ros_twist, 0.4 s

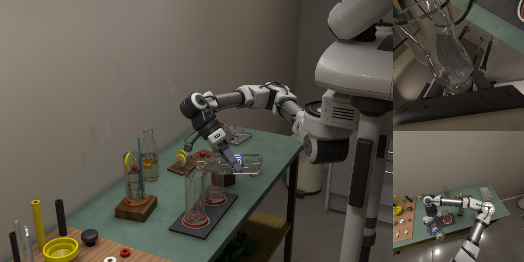R 470 89 1041, -68 10 -73, 43 -75 -50, 58. Base. Camera -40 1275 1701, 44 -81 -39, -88 -47 -1

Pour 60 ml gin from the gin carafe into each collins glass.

twist: {linear: {x: 0.000, y: -0.001, z: 0.004}, angular: {x: -0.01, y: 0.02, z: 0.00}}
gripper: {position: 0.048}
cmd_vel: {linear: {x: 0.000, y: 0.000}, angular: {z: 0.000}}
